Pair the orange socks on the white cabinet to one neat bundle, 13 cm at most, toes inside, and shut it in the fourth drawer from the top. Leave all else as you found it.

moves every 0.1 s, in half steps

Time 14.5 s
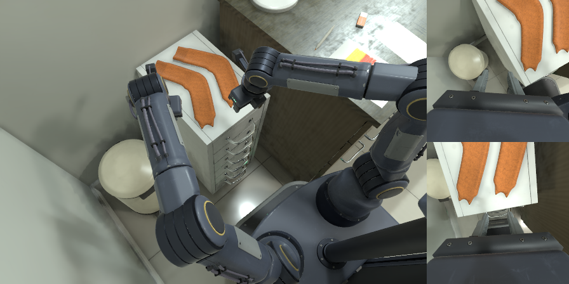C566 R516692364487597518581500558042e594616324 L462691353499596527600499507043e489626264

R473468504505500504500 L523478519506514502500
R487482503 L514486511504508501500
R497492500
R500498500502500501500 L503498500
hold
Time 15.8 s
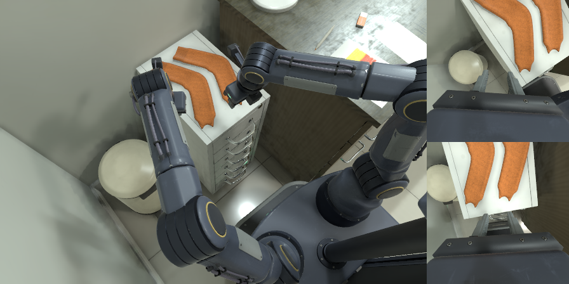C566 R513688364486597520582500558042e593617324 L464688355500595530600500502043e490626264

B503506489
B508514473
B513522456
B517528443
B519531437
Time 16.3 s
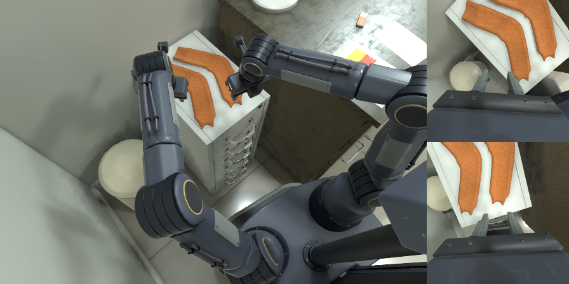C566 R516688372489597522589500545042e589617320 L466688370504595529599500487043e480626274

B518530440
B516526447
B512520459
B507512477
hold
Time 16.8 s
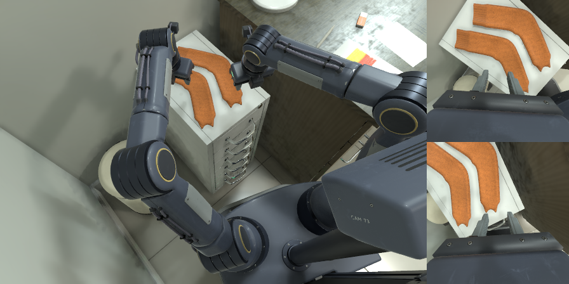C566 R519688379492597524595500532042e584617317 L469688384508596528596500473043e468626289

hold
hold
hold
R499502502 L502502512
R495504507 L504504526
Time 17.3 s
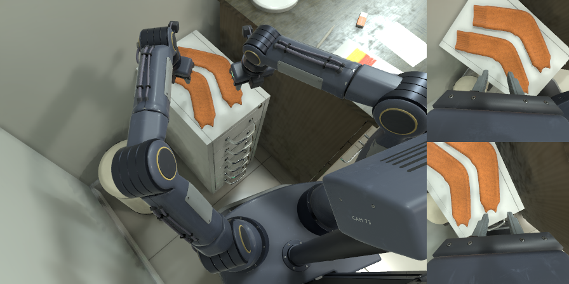C566 R519689379492597524595500532042e584617317 L469689386508595529596500473043e467626290

R490508513500502500500 L504508547500502500500
R489512517500504500500 L504510567500504500500
R484516522 L507516586500504500500
R481518525500504500500 L509518597500504500500
R480518526500504500500 L507520603502504501500
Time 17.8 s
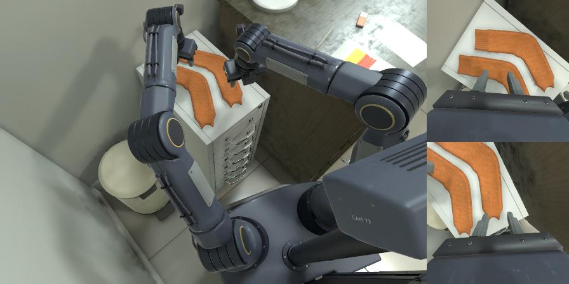C566 R514693385493597524596500529042e577619320 L471693407510596528595499469043e469636309

R481520525 L505520600502504501500
R484524522499502502500 L508524588502504501500
R486526518 L506526574
R489530515502502501500 L505528561502502501500
R491532511 L504530547
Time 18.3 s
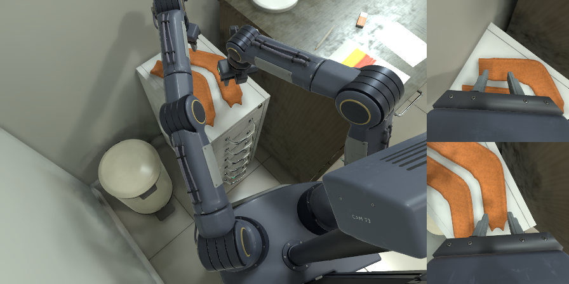C566 R510700390493597524596500527042e570622324 L472700428510596527594500467043e478659334

R494530508500502500500 L503526529
R497518503
L500500500
L501498498
hold
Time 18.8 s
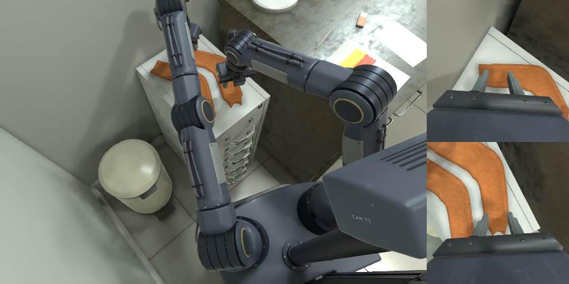C566 R510704391493597523596500527042e568623326 L472703430510595528594500467043e483669341

R500500500 L501502498
R500510500 L500510500
R500524500502498501500 L497524501500498500500
R498536499 L496538500
R498542499500496500500 L496546500502496501500
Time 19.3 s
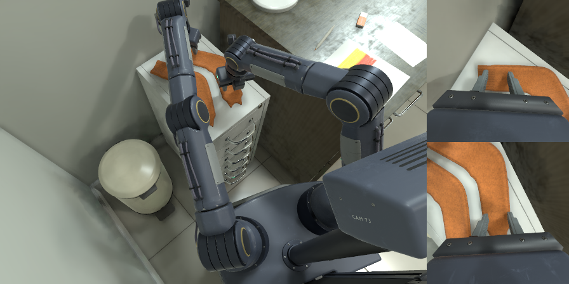C566 R509709391493597524596500527042e566624326 L471708431510596528595500467043e480667339

R498538499 L497540501
R498530499500498500500 L497530501500498500500
R498524499 L497528501
R499520497 L498524499
R500516496 L498520499
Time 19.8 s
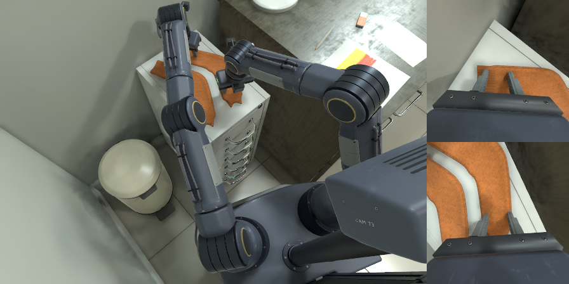C566 R509712391493597525596500529042e565625327 L471712431510595530595500469043e477665337

R500514496 L498518499
R500512496
R500510496 L497516497
L497514497
R500510496500500500490 L497514497497500501490
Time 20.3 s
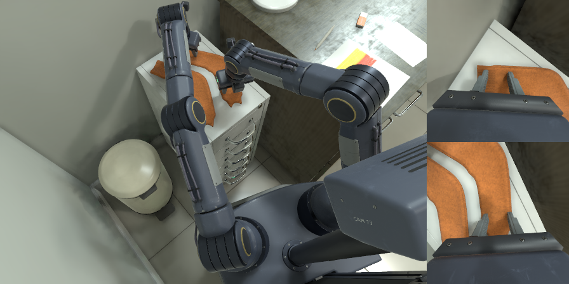C566 R509712391493597524596500529042e565625327 L471712431510595529595500469043e477665337

R500508496500500500490 L497512497497500501490
R500508496498500499490 L497512497497500501490
hold
R502508496500500500490
R502510496500500500490 L501512498499500502490
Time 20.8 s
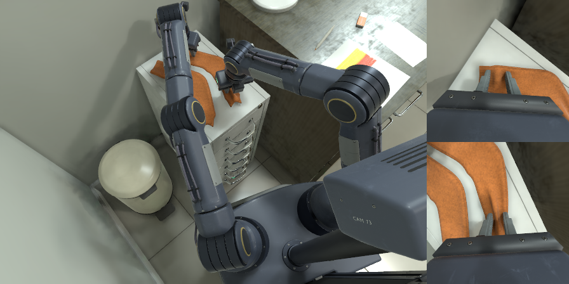C566 R509712391492597525596500529023e565624327 L471712431509595529595500469026e477665337

R503510497498500499490 L501512498499500502490
R503510497498500499490 L500512500497500501490
R501508498498500499493 L500512500497500501490
R501510498498500499494 L501512498498500499493
R501510498500500500494 L501512498500500500493
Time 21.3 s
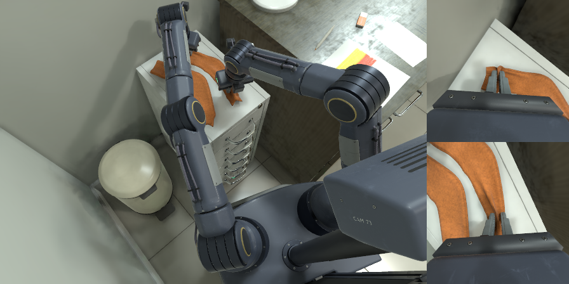C566 R509712391492597524596500530007e565625327 L471712431509595529595500470005e477665337

hold
R503508497499500497495
hold
R503510497
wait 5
L500514500
hold
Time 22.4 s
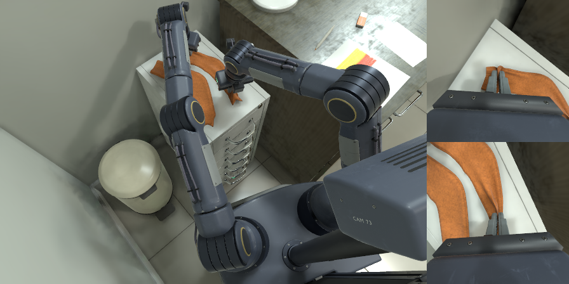C566 R509712391492597524595500530003e565624327 L471712431509595530595500470005e477664337

L500512500
hold
R503512499
R503510499
hold
hold
hold
hold
R503510497
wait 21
R502500496 L499502497
